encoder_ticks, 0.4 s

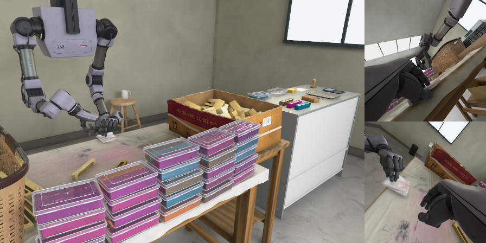R joints 9 2 88 -137 89 103, 436 -70 87, 1 8 -100, 17 98 8, 14, tips 15 32 124, 22 61 125, 5 61 125, -11 40 66, -27 37 60. L joints -27 -8 74 -56 56 32, 307 47 9, 63 -53 -58, -44 37 -82, 7, tips 16 -33 126, 21 -56 125, 5 -54 126, -11 -40 66, -27 -38 60. Torso joints 432. Base. Camera 1687 -550 589, -73 61 -32, 63 77 2
2155,2073,3054,492,3063,3216,14,15,32,124,22,61,125,5,61,125,-11,40,66,-27,37,60,1741,1955,2884,1407,2684,2410,7,16,-33,126,21,-56,125,5,-54,126,-11,-40,66,-27,-38,60,432,0,0,2048

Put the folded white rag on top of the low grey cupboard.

2157,2081,3060,505,3067,3220,14,15,31,125,22,61,125,5,62,125,-11,40,66,-27,37,60,1710,1962,3011,1322,2649,2529,0,15,-45,124,20,-47,125,5,-46,126,-11,-40,67,-27,-37,60,432,0,0,2048
